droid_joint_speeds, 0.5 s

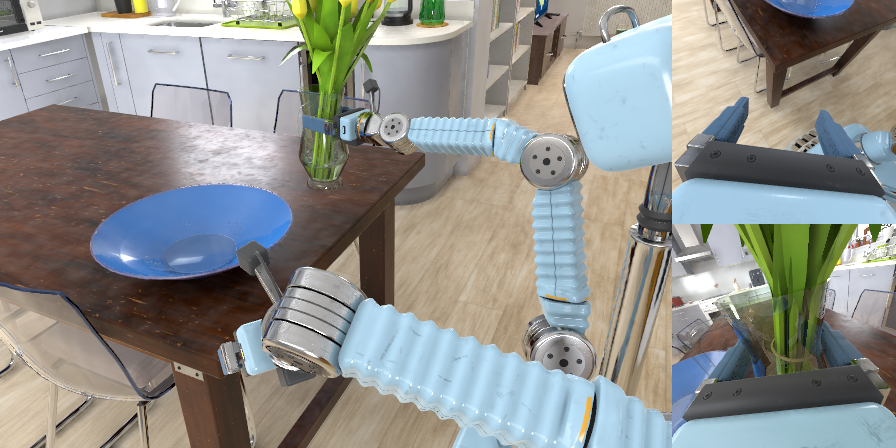R joints -16 5 -26 90 22 -9 143, 654 -431 237, 97 -24 0, -24 -97 -3, 91. L joints 3 -29 0 103 13 70 132, 355 257 186, 58 -45 -68, -62 -79 -1, 94. Torso joints 245. Camera 27 675 625, 43 -77 -47, -89 -46 -5

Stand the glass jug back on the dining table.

[0.29, 0.02, 0.21, 0.26, -0.54, -0.28, 0.53, 0.14, 0.00, 0.00, 0.00, 0.00, 0.00, 0.00, 0.00, 0.00, 0.000]
